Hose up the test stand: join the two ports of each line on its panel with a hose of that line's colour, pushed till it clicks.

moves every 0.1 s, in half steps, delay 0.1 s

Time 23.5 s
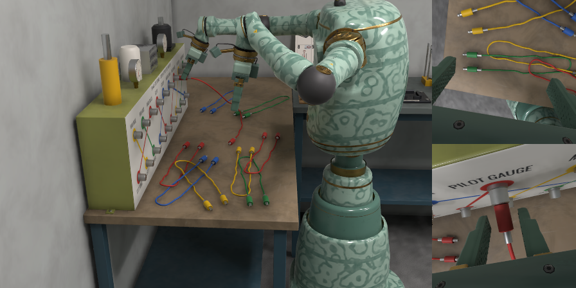C523 R467642748454589506513500599034e548603791 L512625610483598502512500599110e558596551

R526432498
R522416497
R525436488500488498500
R538486468502468498500
R549532457500454498500
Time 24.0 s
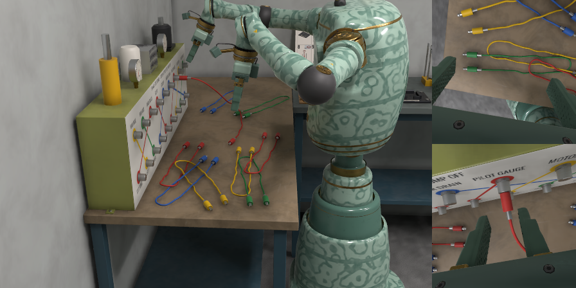C523 R473625747454589504509500600034e549595793 L512625610483598502512500599110e558596551

R553558455500450498500
R553570453500450500500
R553572453500450500500
R555572454500450498500
R555572454500450498500
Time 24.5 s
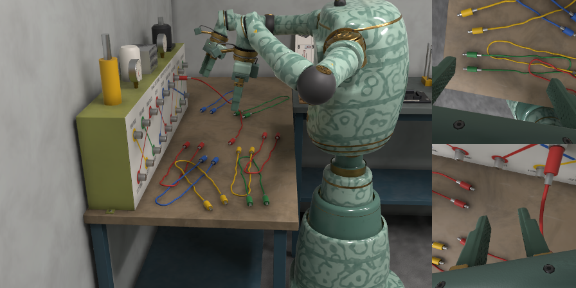C523 R487640734458589484464499593034e555606798 L512625610483598502512500599110e558596551

R555572454500450498500
R555570454500450498500
R557570454500450500500
R557570456500450500500
R553568459500454498500
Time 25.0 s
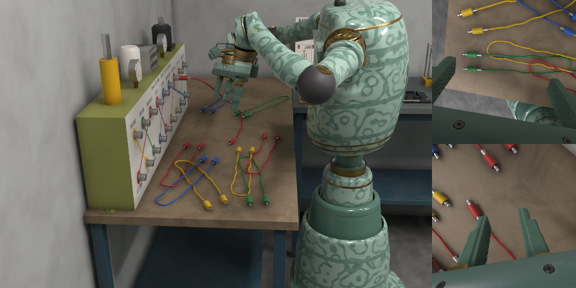C523 R502660721471590468425499566034e559619798 L512625610483598502512500599110e558596551

R547560463500460500500
R536546472500468500500
R525530482500478500500
R515516491500488500500
hold
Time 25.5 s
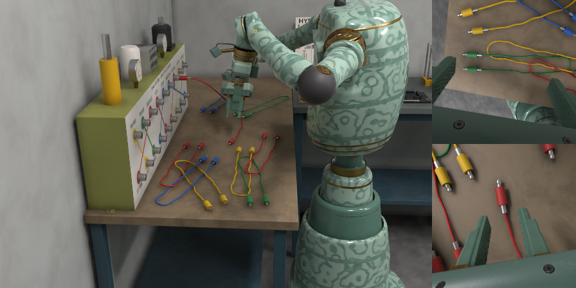C523 R513675712484590460407500536034e561627795 L512625610483598502512500599110e558596551

R502500500
hold
hold
R498510496
R495524488500502500500
R492544477500504500500
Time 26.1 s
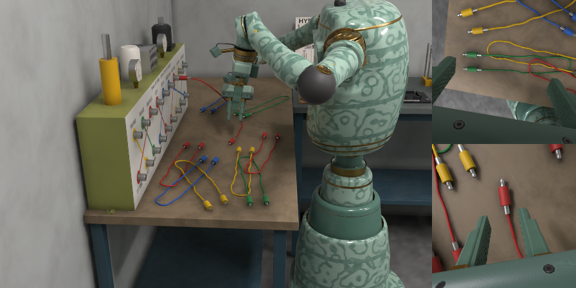C523 R513678711485590460406500535034e561628794 L512625610483598502512500599110e558596551

R488558471500506500500
R490562471500506500500
R492558477
R493544485
R496528494500502500500
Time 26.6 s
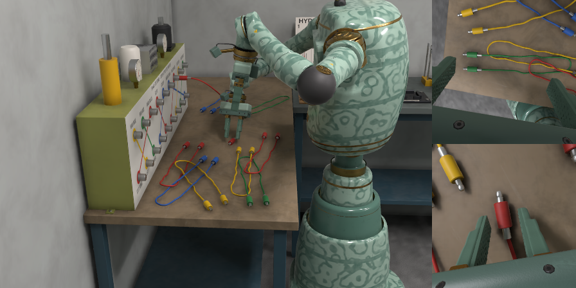C523 R510693704484591461408500538034e560637786 L512625610483598502512500599110e558596551

R500514498
hold
hold
R502500500500500500466
hold
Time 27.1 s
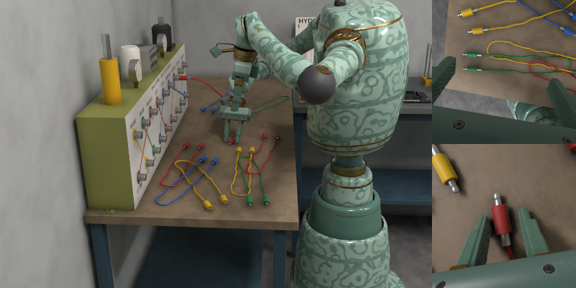C523 R510696704483591461408500539033e560639785 L512625610483598502512500599110e558596551

hold
hold
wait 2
R502490502
R504474504
R503452508
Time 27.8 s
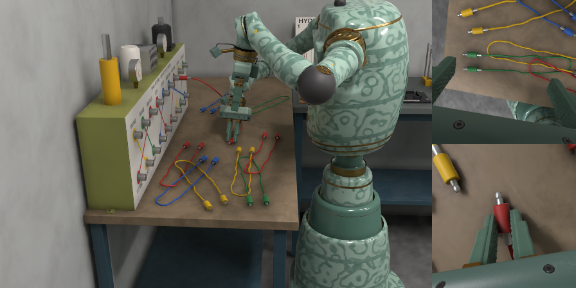C523 R510694704483591461408500539017e560638785 L512625610483598502512500599110e558596551

R505432512
R503420518500506500500
R495418520500514500500
R479432519500528498500
R465452518500542498500
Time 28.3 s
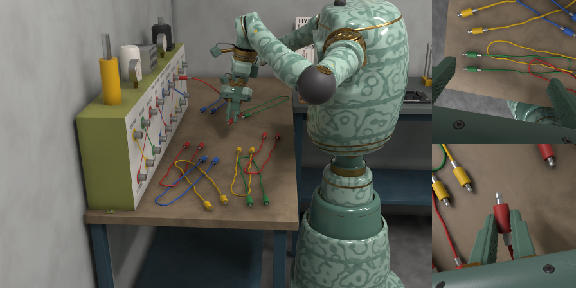C523 R510675708480590462411500547017e559629791 L512625610483598502512500599110e558596551

R459468517500550500500
R457478515500552500500
R457482515500552500500
R459482515500552500500
R459482517502552500500
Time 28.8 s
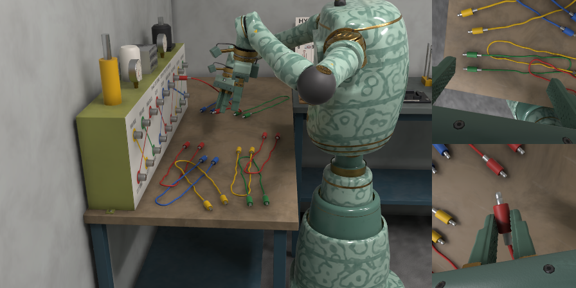C523 R497667714464590477447500585017e553624789 L512625610483598502512500599110e558596551

R459480517502550500500
R459482519500550500500
R461484517500552500500
R459488517500552500500
R455498517500548500500
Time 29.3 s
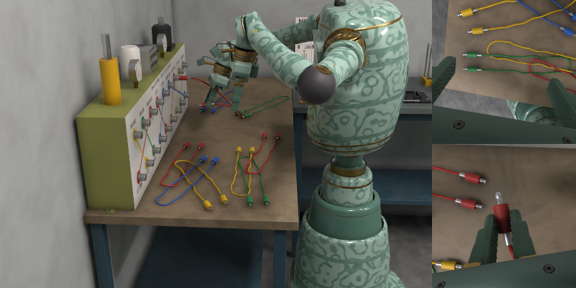C523 R487663718458591495488500599017e547620784 L512625610483598502512500599110e558596551

R453522513500534500500
R455544509500520500500
R463554508500510500500
R470554504
R478542503500500502500
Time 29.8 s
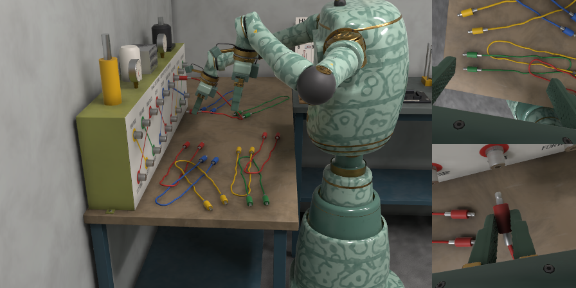C523 R475672721459591506512500599017e543622775 L512625610483598502512500599110e558596551

R488528501
R496514500
hold
hold
hold
hold
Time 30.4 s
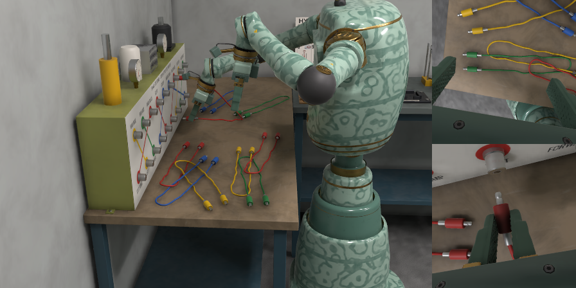C523 R472677722458590506512500599017e543625773 L512625610483598502512500599110e558596551

R492502503500500502500
R482504507
R478504507500500502500
R476502506500500504500
R478500503
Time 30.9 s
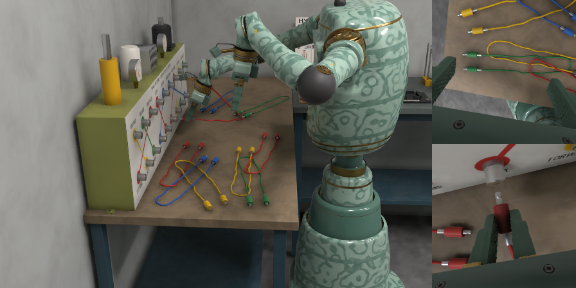C523 R468679723457590506512500599017e543626772 L512625610483598502512500599110e558596551

R482500501
R486498501
R488498501
hold
hold
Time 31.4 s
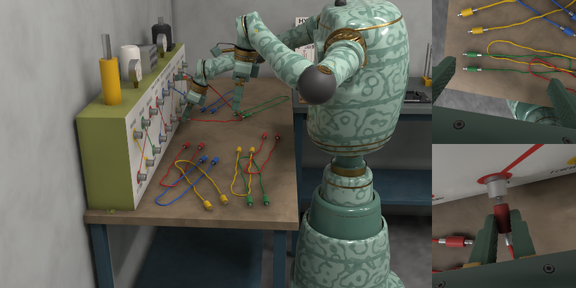C523 R465679724456590505512500599017e542625770 L512625610482598502512500599110e558596551

hold
R490498501
R486498501
R480498503
R474498502
R472498504
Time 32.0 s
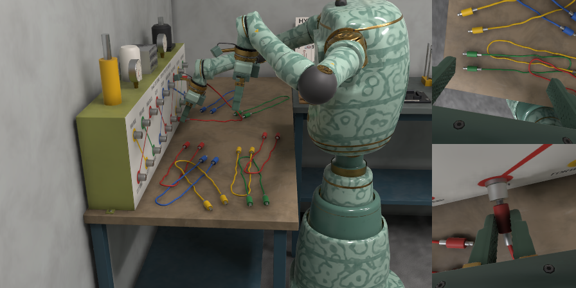C523 R464679724457590505512500599017e541625768 L513625610482598502512500599110e558596551

R474498504
R476498504
hold
R482498503
R488498503
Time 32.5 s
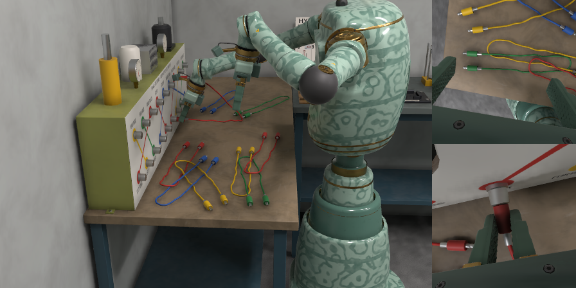C523 R463679724458591505512500599017e541625767 L513625610482598502512500599110e558596551

R494498502
R500498500
hold
R500498500
hold
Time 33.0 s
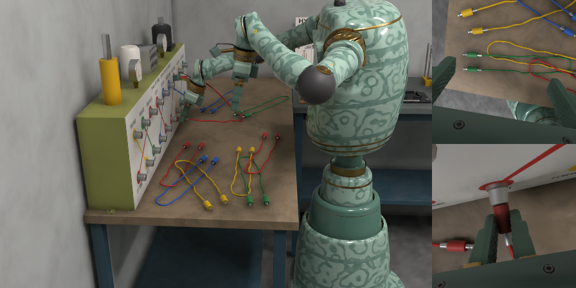C523 R463679724456590505512500599017e541625769 L512625610483598502512500599110e558596551

hold
R500498500500500502517 L498506506500506500500
R500496500 L491514513500516502491
R506488498 L482526525502528504500
R514476499 L475536536502540506490
R526454498 L469546548502552506500
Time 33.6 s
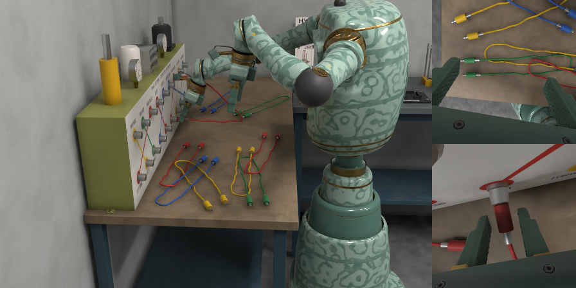C523 R463678724456590505512500599034e541625769 L510629613482598505524500597101e557598552

R538436497 L464552554503558508490e470558526
R554432496 L462554556505560508500
R573432495 L464554554505562508491
R582434502500500496500 L464554554505562508500
R587440512 L464556556506562506490
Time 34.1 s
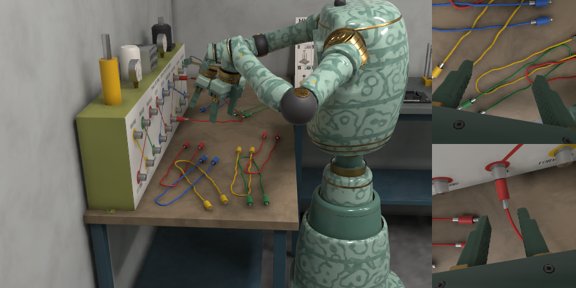C523 R476662722455589505512501599034e543619778 L500643627482597519571499571072e549613559

R582446536501500492500 L464554556508560507500
R576452557501500488500 L466554556508560505491e476564557
R571456571501500486500 L466556554508560505500
R569458577499500486500 L466556554508562503490
R569458577499500486500 L466554552508562503500
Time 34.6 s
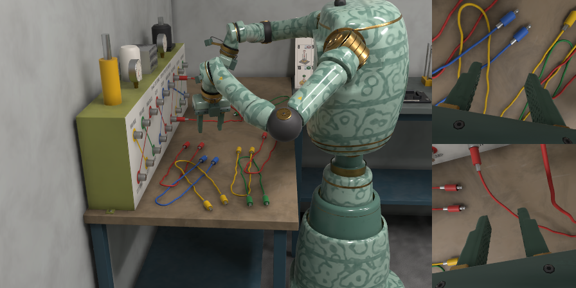C523 R497647733461592505512500599034e551609794 L491659642494594534598499520053e542630574

R569458577499500486500 L466554552508560503493
R567458577499500486500 L471550546506554500500
R567458577499500486500 L475542538504546500500e471518570
R567458577499500486500 L484528527504532500500e480512553
R567458577501500486500 L491516515502520500500
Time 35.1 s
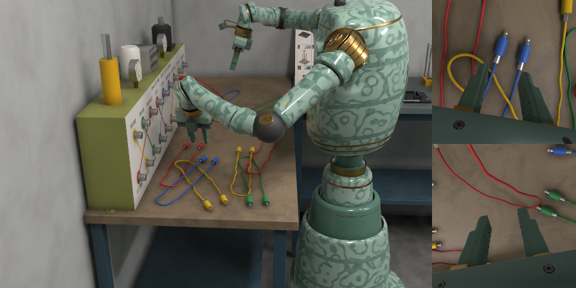C523 R515635754472596503512501599034e571599810 L483674655514591539594499467036e534637593

R563460570501500488500 L496504506
R554466562499500490500 L498500502500502502497
R537476545499500492500
R524486528500500494500
R511492513
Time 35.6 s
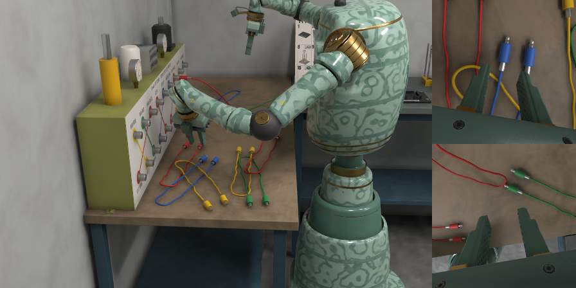C523 R530626771481598502512501599034e591593818 L482676657517591538591500458033e532638598

hold
R500500500500500498500
hold
hold
R502498500
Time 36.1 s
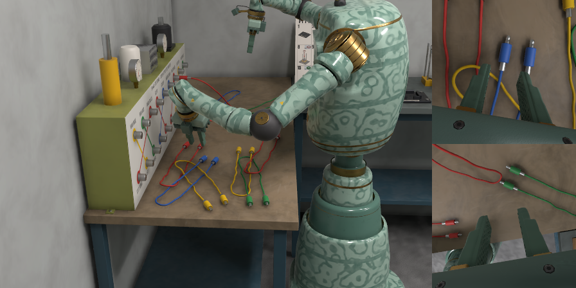C523 R532625772482598502512500599034e592592818 L481676657517591538591500458033e532638598

hold
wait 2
L504510504
L507522511
L511542519
L512556525500498500500
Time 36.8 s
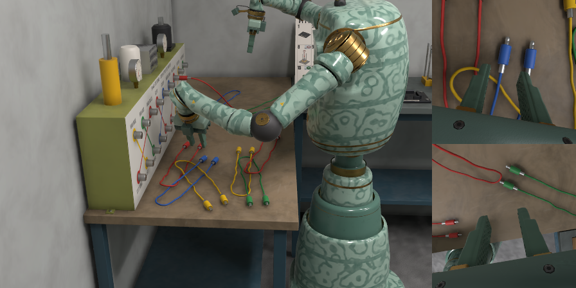C523 R532625772483598502512500599034e592592818 L482678658517591538591500458033e533639599

L512560525
L511554519
L507542513
L504528506
L502514502
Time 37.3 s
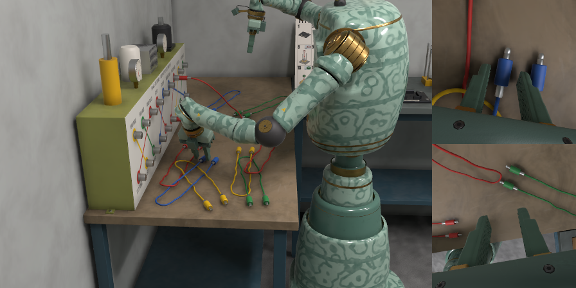C523 R532625772483598502512500599034e592592818 L485693664517591538591500459033e537646604

hold
hold
L500498500500500500467
hold
hold
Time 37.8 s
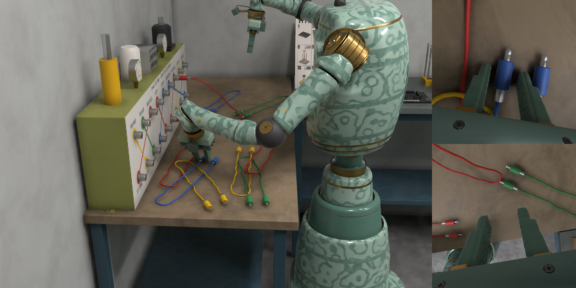C523 R532625772483598502512500599034e592592818 L485695664517591538591500459019e537646604

hold
hold
hold
L500488496
L498472494
L497450492
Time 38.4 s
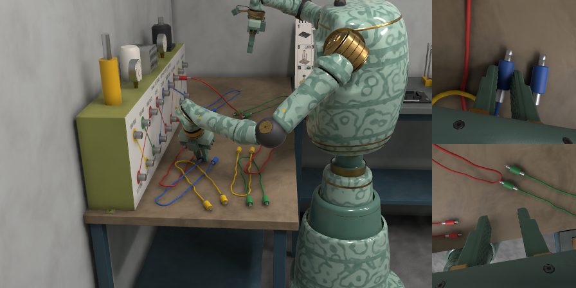C523 R532625772483598502512500599034e592592818 L485693664517591538591500459017e537646604

L497432488
L495420486500494500500
L493418489500484498500
L490434501502464498500e495484482
L489456511502444500500
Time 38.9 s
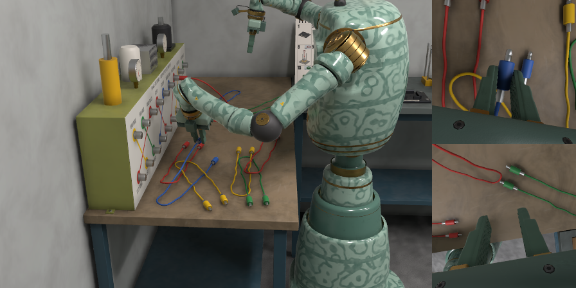C523 R532625772483598502512500599034e592592818 L483674661513591540595500468017e533639598

L491474517502436500500
L491482517502436500500
L491484517502436500500
L489484517502436500500
L491484515502436500500
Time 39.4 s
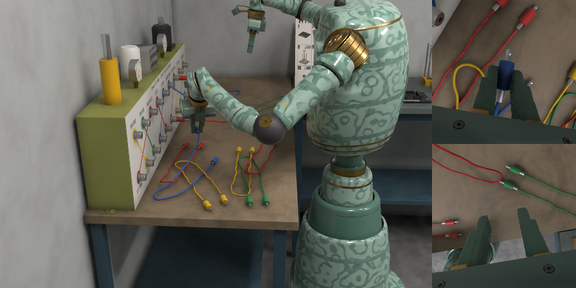C523 R532625772483598502512500599034e592592818 L480668666488591540596500528017e535639594

L491482515502436500500e497504514
L491484513502436500500e493504522
L493484514502436500500e488500525
L493484512500436500500
L493486512502436498500
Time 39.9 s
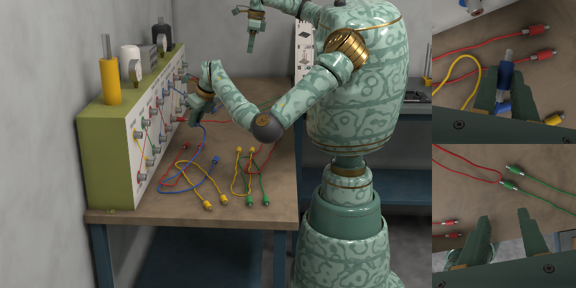C523 R532625772483598502512500599034e592592818 L477664670467591526563500578017e534640598

L491490511502436498500
L489498511500438500500
L477522510500454500500
L469548510502472500500
L468558506502486500500
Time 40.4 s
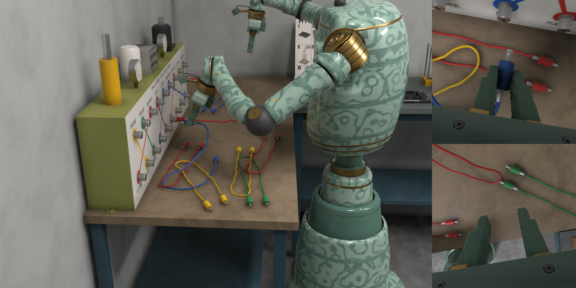C523 R532625773482598502512500599034e592592818 L473666673459591506516500599017e530639609

L470554502
L478542503
L486528501
L494514500
hold
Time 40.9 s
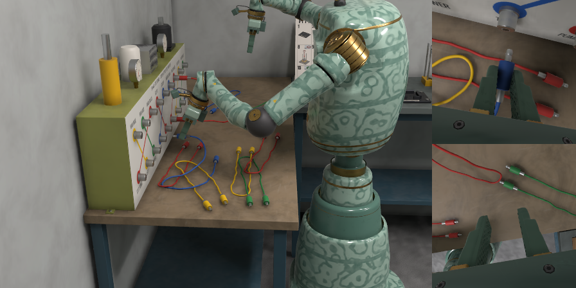C523 R532625772483598502512500599034e592592818 L467677674458591505512500599017e531641613

hold
hold
hold
L492502495500500502500
L482506493500498504500
L478508493500498504500
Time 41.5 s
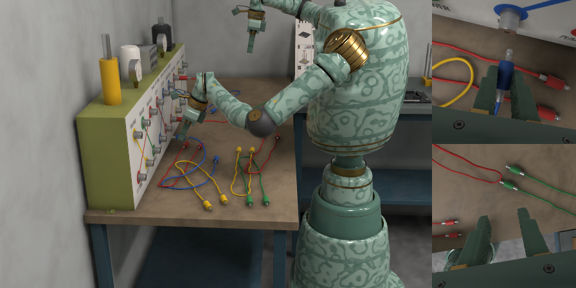C523 R532625772483598502512500599034e592592818 L465678673458590505512500599017e531641613

L476506494500500504500
L480502499
L482498501
L486498501500500502500
L488500501
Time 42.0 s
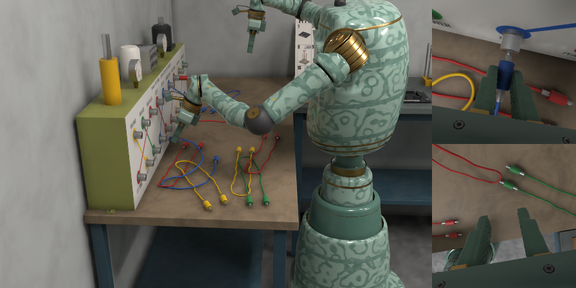C523 R532625772482598502512500599034e592592818 L460679672456590505511500599017e530640614

hold
L492500499
hold
hold
L490500501
L486500501
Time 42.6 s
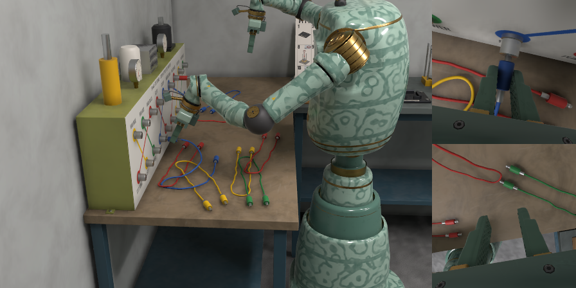C523 R532625772482598502512500599034e592592818 L459679672455589505511500599017e529640615

L480500501
L476500502
L472500502
L472500502
hold
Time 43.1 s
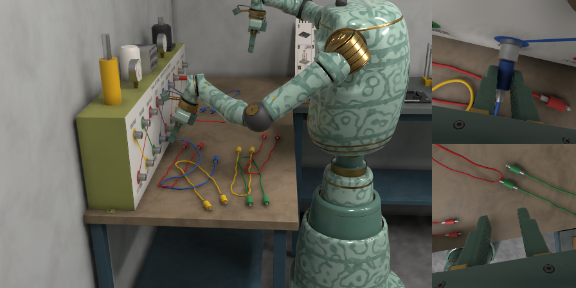C523 R533625772482598502512500599034e592592818 L457679673457590504511501599017e528638617

hold
L482500501
L494504502500500500500
L494504502
hold
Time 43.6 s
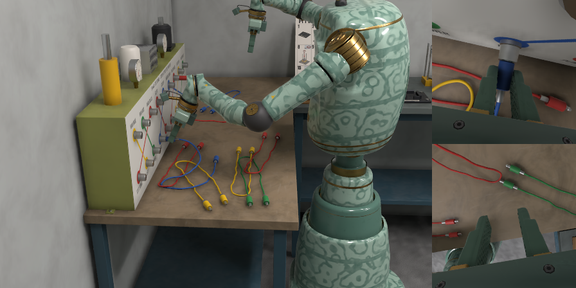C523 R532625772482598502512500599034e592592818 L457679673457590504512501599017e528638617

hold
hold
L494504502
L496502500
L498502500
L498502500500500500518
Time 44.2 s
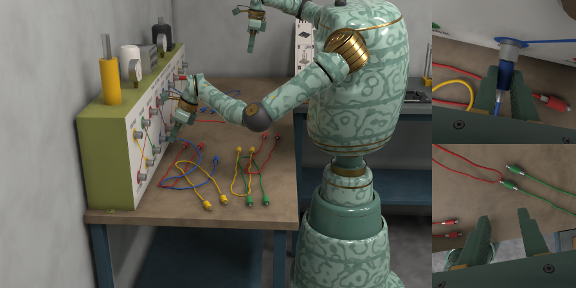C523 R532625772482598502512500599034e592592818 L457679673457590504512501599017e528639616

hold
hold
hold
L504494498
L508486499
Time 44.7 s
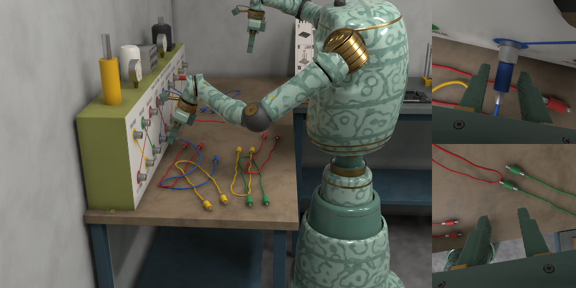C523 R532625772483598502512500599034e592592818 L457679673457590504512501599035e528639617

L516470499
L524446498
L530424498500502500500
L528410500500506498500
L532418504500514498500
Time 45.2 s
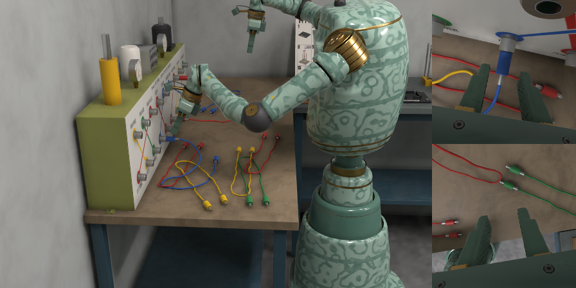C523 R532625772483598502512500599034e592592818 L462668672457590505512501599035e528637614

L547450513500534500500
L563484520498548498500
L569504521498552498500
L571512523500554498500
L571514523500556498500
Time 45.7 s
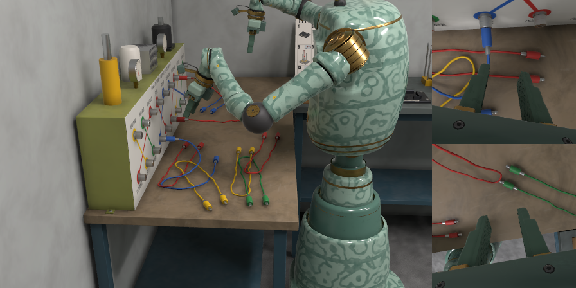C523 R532625772483598502512500599034e592592818 L475657676461590518544501590035e529637608

L571514521498556500500
L573514521498554500500
L573514519500554498500
L571514519500554498500
L571520519498554498500
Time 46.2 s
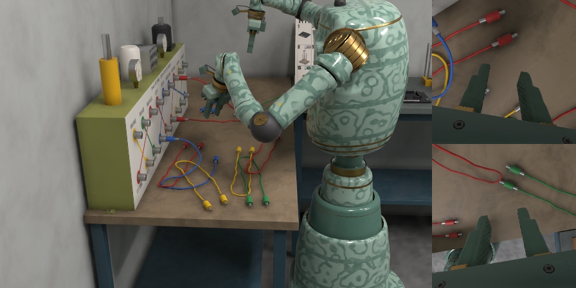C523 R532625772483598502512500599034e592592818 L495660681475590535583501556035e534642602

L571530519498554498500e522524499
L553546516500544498500e530534506
L507562513500526500500
L459562509
L419536509500502500500
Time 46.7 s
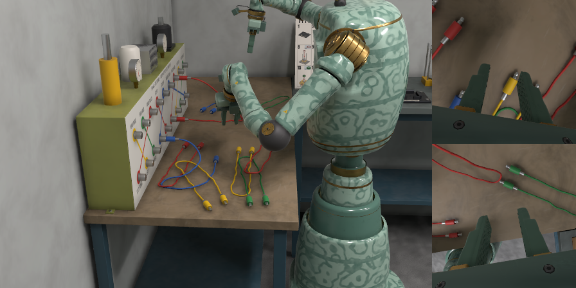C523 R532625772482598502512500599034e592592818 L508671686493591541598500517035e540648602

L397512509
L389500513e462474554
L391496511e462470558
L401496509e464464556
L417496508e469464548
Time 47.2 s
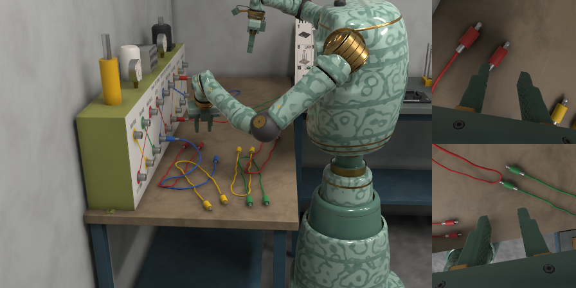C523 R532625772482598502512500599034e592592818 L482677689494591542599499516035e533644614

L442496504e478472535
L466496502e487484519
L484496501
L496496500498498502500
hold
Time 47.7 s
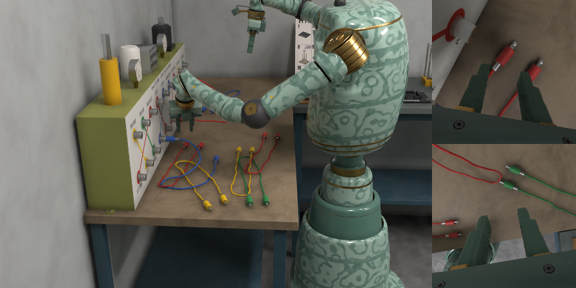C523 R532625772483598502512500599034e592592818 L469677691494591542599499516035e528638623

hold
hold
hold
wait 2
L502508504
L501522510502498500504
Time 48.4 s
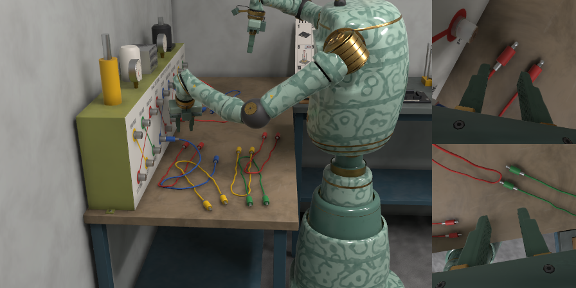C523 R532625772483598502512500599034e592592818 L469676691493591541599500517035e528638622

L501542518500496500500
L500558524500494500500
L500560524
L501554518500498502500
L499540512
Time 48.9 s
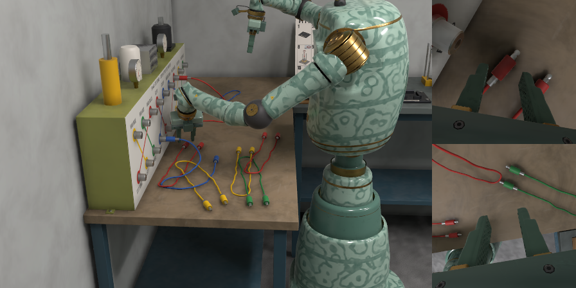C523 R532625772483598502512500599034e592592818 L469690696492591541598499520039e530640628

L500528506
hold
hold
L500500498
L500500498500500500462
